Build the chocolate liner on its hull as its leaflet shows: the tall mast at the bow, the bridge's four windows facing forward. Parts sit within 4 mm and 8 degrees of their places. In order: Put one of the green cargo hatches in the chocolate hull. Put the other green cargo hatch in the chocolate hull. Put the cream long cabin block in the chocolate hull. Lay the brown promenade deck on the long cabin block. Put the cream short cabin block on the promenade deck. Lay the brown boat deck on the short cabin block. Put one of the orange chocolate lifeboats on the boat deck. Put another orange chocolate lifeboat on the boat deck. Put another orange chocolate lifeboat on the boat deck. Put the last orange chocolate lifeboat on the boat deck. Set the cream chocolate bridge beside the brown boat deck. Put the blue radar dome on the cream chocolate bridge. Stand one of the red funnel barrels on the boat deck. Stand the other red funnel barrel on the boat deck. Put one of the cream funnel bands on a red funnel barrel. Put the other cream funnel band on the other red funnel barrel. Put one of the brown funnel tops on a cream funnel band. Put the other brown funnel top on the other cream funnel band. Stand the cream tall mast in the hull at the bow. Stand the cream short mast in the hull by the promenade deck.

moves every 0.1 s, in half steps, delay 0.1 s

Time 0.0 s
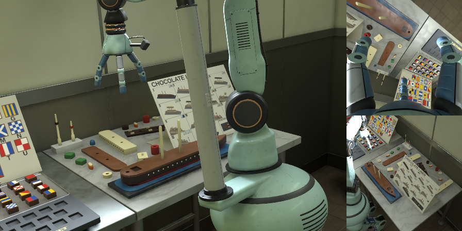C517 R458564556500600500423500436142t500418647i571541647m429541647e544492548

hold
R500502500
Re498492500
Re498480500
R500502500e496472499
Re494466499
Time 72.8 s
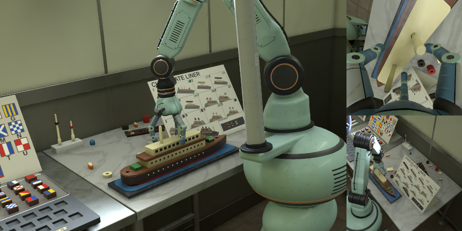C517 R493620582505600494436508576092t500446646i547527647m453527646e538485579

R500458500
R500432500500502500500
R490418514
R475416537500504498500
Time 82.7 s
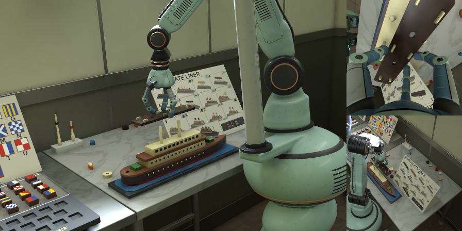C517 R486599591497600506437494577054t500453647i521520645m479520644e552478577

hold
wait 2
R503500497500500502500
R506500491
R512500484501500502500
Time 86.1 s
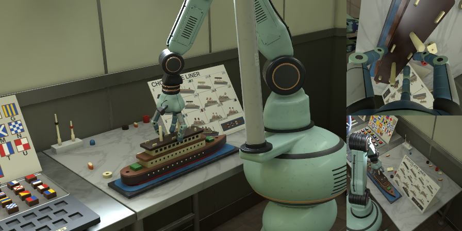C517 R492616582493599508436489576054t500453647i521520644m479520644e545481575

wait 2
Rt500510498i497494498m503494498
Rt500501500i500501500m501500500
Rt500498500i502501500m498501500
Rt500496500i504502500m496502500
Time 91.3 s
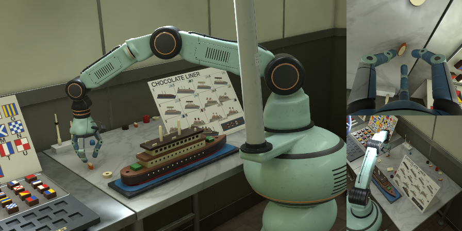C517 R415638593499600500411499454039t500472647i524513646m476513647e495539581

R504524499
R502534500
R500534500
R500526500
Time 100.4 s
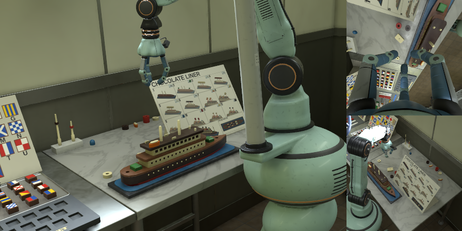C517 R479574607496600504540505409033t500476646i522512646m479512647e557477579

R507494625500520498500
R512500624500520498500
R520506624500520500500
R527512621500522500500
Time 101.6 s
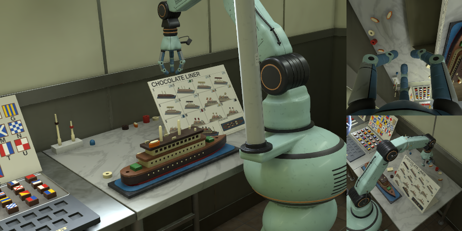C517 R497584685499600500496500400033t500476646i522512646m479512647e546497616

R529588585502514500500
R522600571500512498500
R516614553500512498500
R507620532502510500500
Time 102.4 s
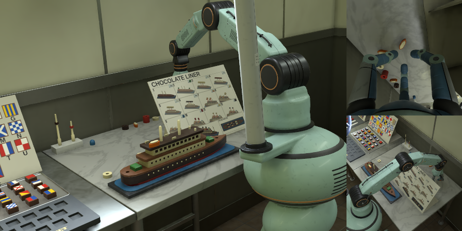C517 R506630708500600499481499402033t500476646i522512646m479512647e541528639

R500544498
R500526500
hold
hold
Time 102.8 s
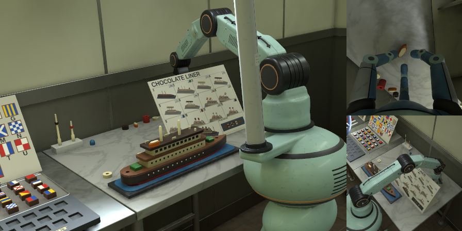C517 R506639707500600500480500402033t500476646i522512646m479512647e541531641

hold
hold
hold
R498506500t500497500i502502500m498501500
R498514501
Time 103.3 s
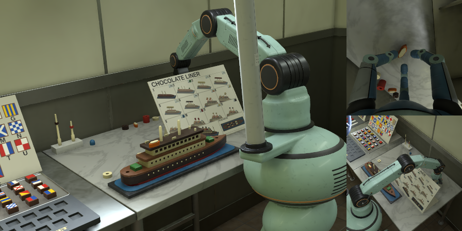C517 R505639707499600500480500402033t500476646i522512646m479512647e541531641

R500522502
R500528500
R500526500
R500522500
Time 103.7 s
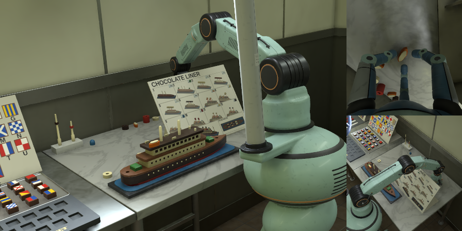C517 R505644707499600500480500402038t500473646i523514646m477513647e540534642

R500514500
R500508500
R500504500
hold
hold
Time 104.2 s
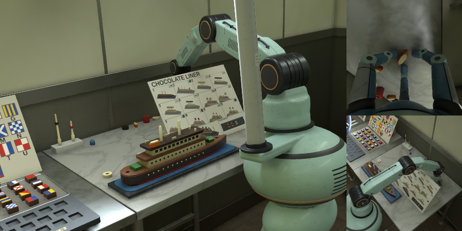C517 R505646707499600500480500402038t500473646i524514646m477513647e540536642

Rt500505500i497498500m504498500
hold
hold
Rt500505500i496498500m505497500
Rt500505500i496498500
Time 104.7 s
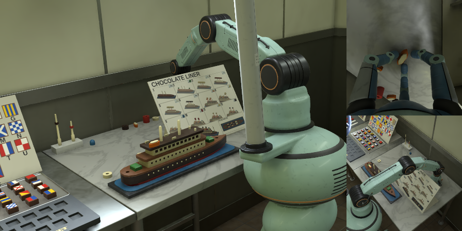C517 R505646707499600500480500402031t500478646i521512646m479512647e540536642

Rm505497500
Rt500505500i496498500m505497500
Rt500505500i496498500m505497500
Rt500501500i496498500m505497499
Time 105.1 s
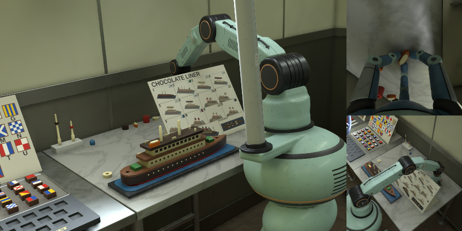C517 R505646707499600500480500402022t500483647i517511647m483510647e540536642

Rt500502499i497498499m505497498
Rt500506497i493495496m510494495
Rt500511494i489492493m513492492
R500502500t500511494i489491493
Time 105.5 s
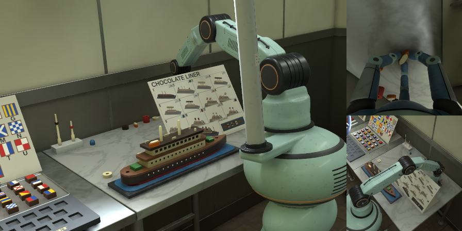C517 R505646708499600500480500402018t500483647i515510646m486509646e540536642

R500498498t500511495i490492494
R500488498i493492495m506491496
R500476500i495492496m501491498
R500454500i496491496m499491499
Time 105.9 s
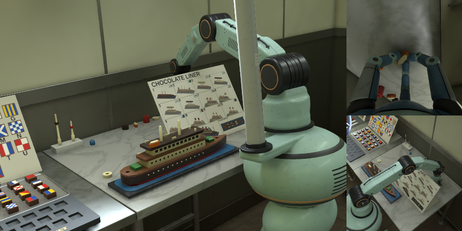C517 R505645707499600500480500402013t500483647i511509644m492509643e540536642

R500426498500498500500
R501404496500494500500
R500392492500492500500t500513494i497491497m500491498
R499388485500490500500
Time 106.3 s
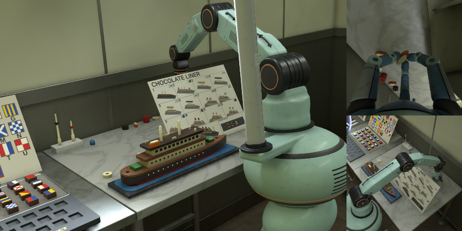C517 R505624707499600501484501401014t500482647i511509644m491508644e542522637

R499384479500488500500i498490497m499491498
R497382469500486500500
R496390456500486500500
R496396439500486500500t500514493i499490497
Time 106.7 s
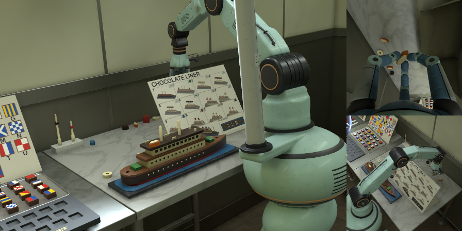C517 R505602701499600502492501400014t500482647i512509644m490508644e545511630

R497404427498484500500i499490498m498491499
R495416417500482500500
R494428404500482500500
R492440393500482500500
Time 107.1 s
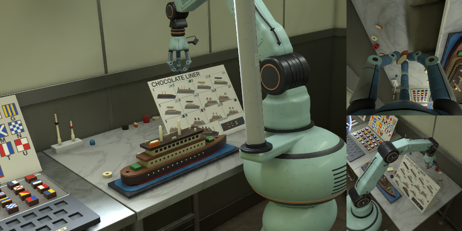C517 R504581685498600502505503400014t500482647i512508645m490507645e550495615

R493452389500482500500
R492462385500482500500
R493470383500480500500
R491478381500480500500
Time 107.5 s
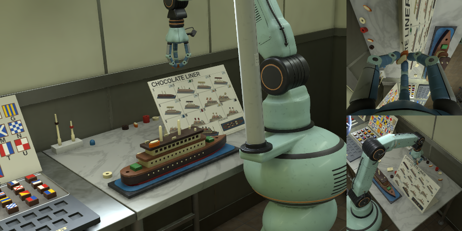C517 R502570657497600504520504402014t500482647i512508645m490507645e559480592

R491486381500482500500
R491494381500482500500
R492498377500480500500
R494504379500480500500
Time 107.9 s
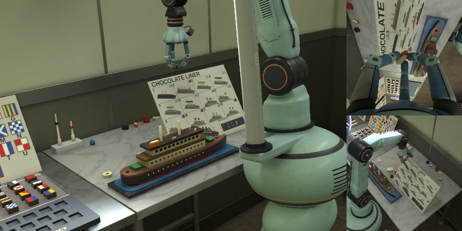C517 R500568633496600505532506406014t500482647i512508645m490507645e566475581

R492510379500482500500
R491518383498482500500
R491526383498482500500
R493538383500482500500
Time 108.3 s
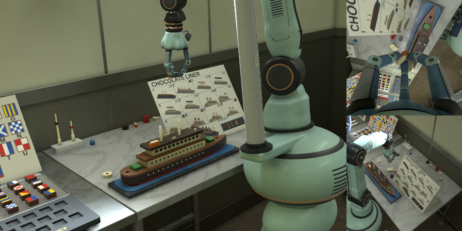C517 R498571607496600506545507411014t500482647i512508645m490507645e574473573

R492548387500484500500
R491562397498486500500
R493580410498486500500
R495594427500486500500
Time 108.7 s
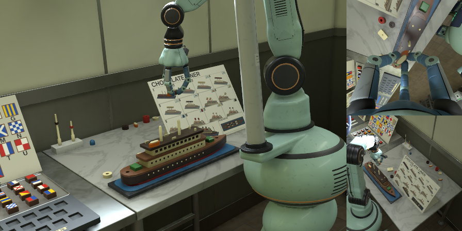C517 R497585581496600507557508418014t500482647i512508645m490507645e572473572

R496600448500488502500
R498590467498492501500
R498572481498494500500
R500554492
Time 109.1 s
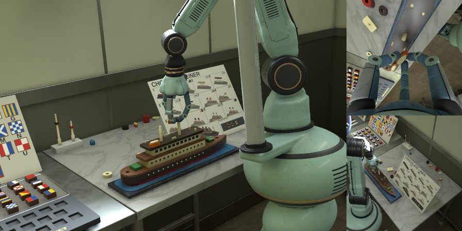C517 R496602573496600506562508422014t500482647i512508645m490507645e560476572

R501544496500496502500
R500530498
R500514498
hold
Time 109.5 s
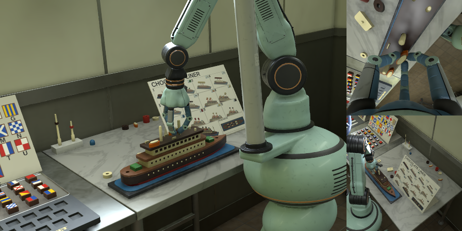C517 R496611573495600506564508423014t500482647i512508645m490507645e552478572

hold
hold
hold
R498500501498496500500
R498500501494490501500
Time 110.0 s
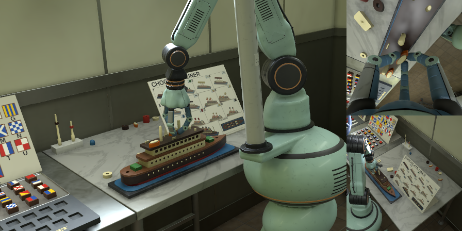C517 R496611572495600506564508424014t500482647i512508645m490507645e552478572

R500502502492486500500
R500504502492484500500
R500508502494488501500
R500508500496492501500
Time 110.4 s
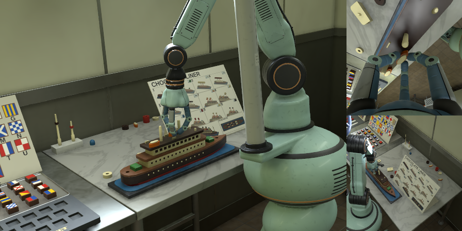C517 R496612573494600499572504431014t500482647i512508645m490507645e551479574

R500508500
R500508500
R500506500
R500506500
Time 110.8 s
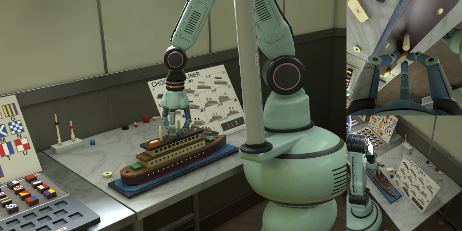C517 R496613573494600498573503432014t500482647i512508645m490507645e550479574

R500508500
R500510500
R500508500
R500504500
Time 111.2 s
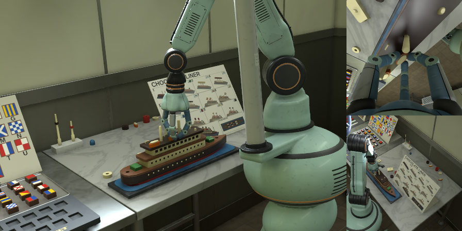C517 R496615573494600498573503432014t500482647i512508645m490507645e548480574

hold
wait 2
Rt500508497i499496499m500496500
Rt500499500i499500500m501500500
Rt500498500i502501500m498501500
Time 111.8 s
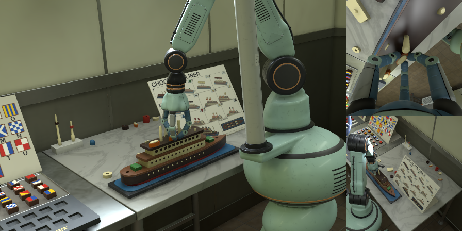C517 R496615573494600498573504432015t500482647i512509645m490508645e548480574

R500504500t500495500i504501500m496501500
Rt500494500i508502500m491503500
Rt500493500i510503501m489503501
Rt500493501i510503502
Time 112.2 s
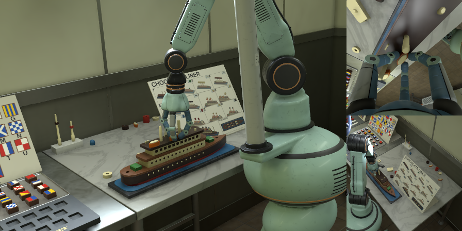C517 R496615573494600498573503432025t500477646i516510644m483511645e548480574

Ri510504503m496502502
Ri507503503m499501501
R502500500t500504499i498499500m505497498
R502490500t500510497i492496497m511494495
R500478500t500512496i488494496m513492494
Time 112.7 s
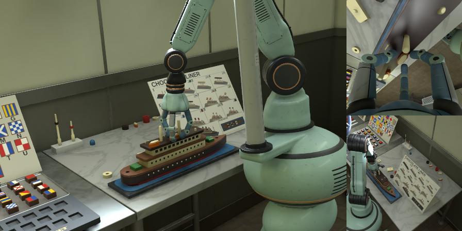C517 R496615573494600498573503432030t500475646i519511645m481511645e549479574

R497456505t500498501i503502502m496502502
R492430517500502500500
R475418535502504500500t500493503
R454422555502506500500
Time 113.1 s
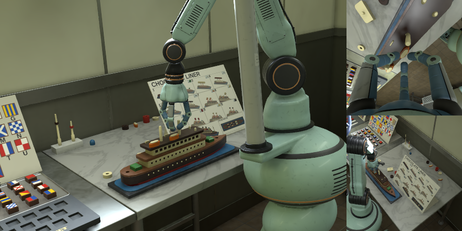C517 R494603576493600499572504431028t500477646i518511646m482510646e559476574

R432436570504508499500
R418452577506508499500
R411466580506508501500
R407476579507508504500
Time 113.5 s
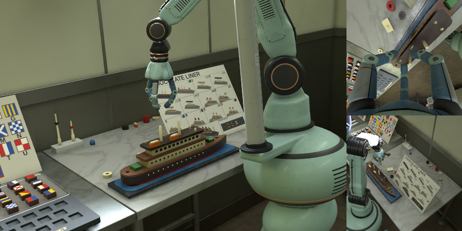C517 R481590589494600501569505428032t500476647i521512646m479512646e556477576

R409482581509510504500
R412488586511510505500
R419496592511510505500
R430502596511512505500
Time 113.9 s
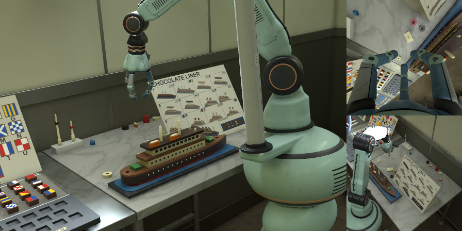C517 R462586608492599508564511424032t500476647i521512646m479512646e542484582

R442506606511512507500
R455512613513510507500
R472518617513510507500
R488524620513512507500
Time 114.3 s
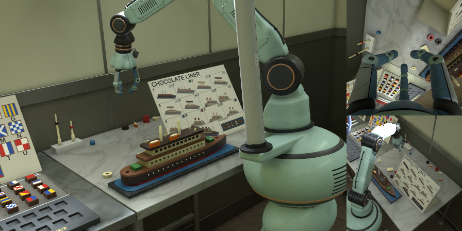C517 R449587631490598515557519420032t500476647i521512646m479512646e531493590

R500528621513512507500
R509534619513510507500
R514540616511510507500
R518546615511510507500
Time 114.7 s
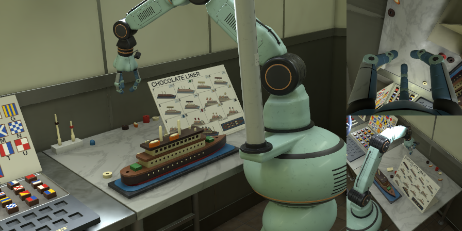C517 R449594661487596525548528417032t500476647i521512646m479512646e526503604

R517552611511510507500
R516560608510510509500
R509568601508508508500
R502578595507508506500
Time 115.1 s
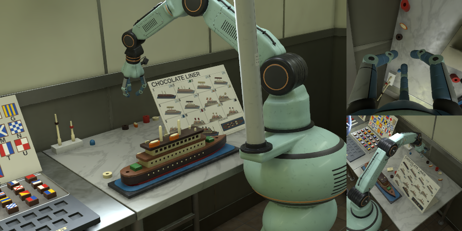C517 R452604682485594531541535416032t500476647i521512646m479512646e524511612

R496590585507508506500
R490596568507506506500
R487588548505506503500
R489576530
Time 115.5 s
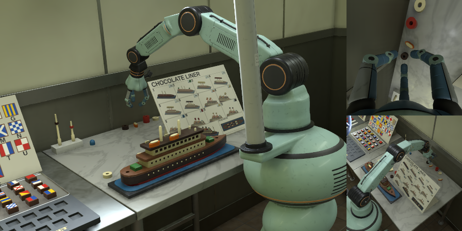C517 R451625702484592536535539415032t500476647i521512646m479512646e519534625

R490560516501502502500
R492542508
R495526505
R498512501
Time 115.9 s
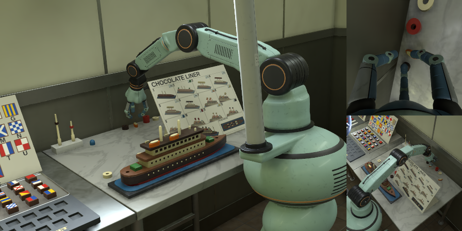C517 R450635706484592537533540415032t500476647i521512646m479512646e517542627

hold
hold
hold
hold
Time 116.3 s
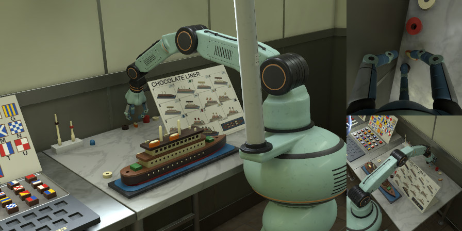C517 R449637706483591537533541415032t500476647i521512646m479512646e517544627

R502506499
R503514497502498500500
R502522499
R500528500500500500500
R500526500
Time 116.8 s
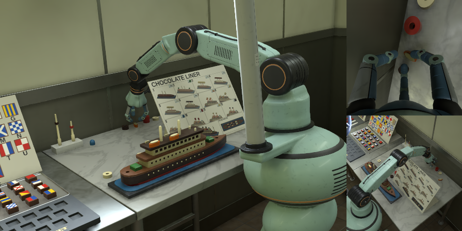C517 R450640705483591538534541415032t500476647i521512646m479512646e517544627

R500522500
R500516500
R500508500
hold
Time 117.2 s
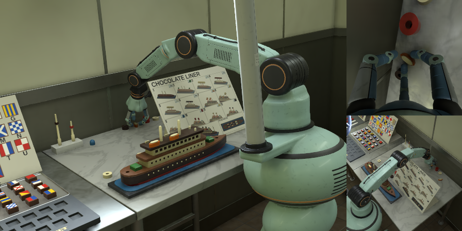C517 R450644705483591537533541415032t500476647i521512646m479512646e517548628

hold
Ri497498501
Rm503498501
hold
Ri497498501
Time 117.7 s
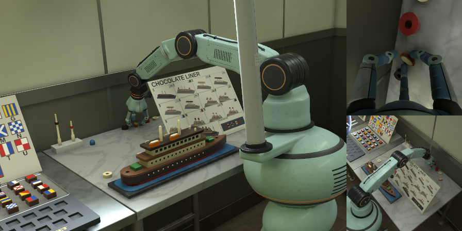C517 R450645705483591537533541415031t500476647i519511647m479512647e517548628

Ri497498501m503498501
Ri497498500m503498500
Ri496498499m503498500
Ri495497499m504498500
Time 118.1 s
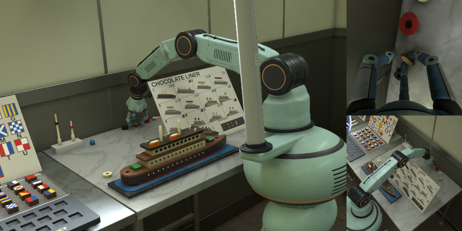C517 R450645705483591537533541415026t500476647i516509648m483510648e516548628

Ri495497499m504498499
Rm505498499
Ri494498498m506498499
Ri492498497
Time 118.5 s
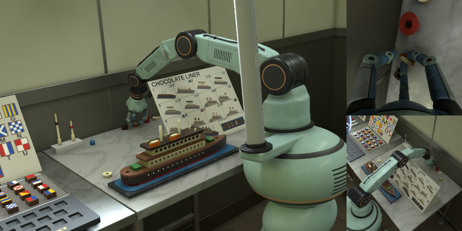C517 R450645705483591537533541415022t500476647i514507648m485508648e516548628

hold
R503492495500504500500i491500497m506499498
R509486490500508502500i491500497
R520488476496522501500
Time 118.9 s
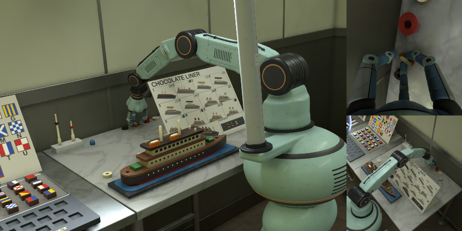C517 R450644705483591538532541415021t500476647i512506648m484507649e517547628

R530496460494540501500
R534498452494556499500
R535498449495566495500
R533498446497568493500
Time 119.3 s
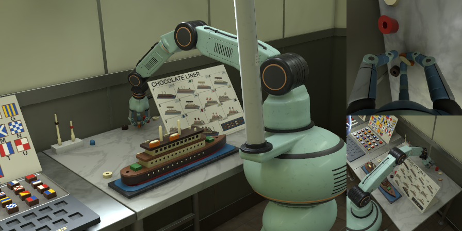C517 R456642697493592538507538408021t500476647i512507648m484508649e516539624

R529498447501566494500
R517500453503554495500
R504500458505538497500
R495500470504524499500
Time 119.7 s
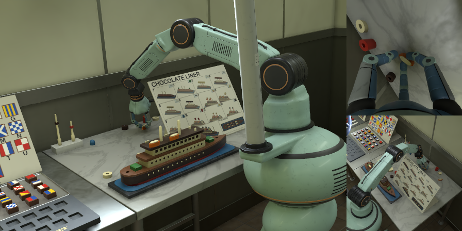C517 R462642685515592537463540416021t500476647i512507648m484508649e512537618

R489500485502514500500
R493502494
hold
hold
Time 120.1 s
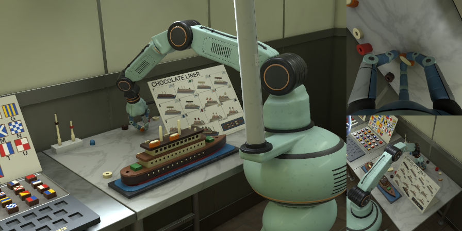C517 R461642682518591537455541421021t500476647i512507648m484508649e510538617

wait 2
R500502500
R500506500
R500510500
R500512500
